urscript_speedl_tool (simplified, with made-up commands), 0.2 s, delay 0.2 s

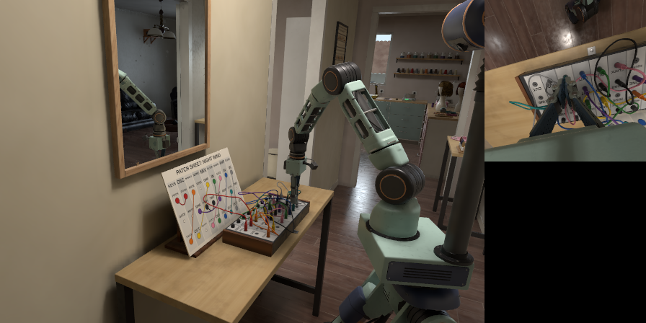R 240 546 1354, 1 100 2, -45 2 -89, 3. Base. Camera 1450, 1 28 96, 100 -3 0

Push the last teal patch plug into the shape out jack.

speedl(in_tool([0.001, -0.001, 0.000, -0.01, -0.01, 0.00]), a=5)
rq_move(216)
set_base([0.000, 0.000, 0.00])
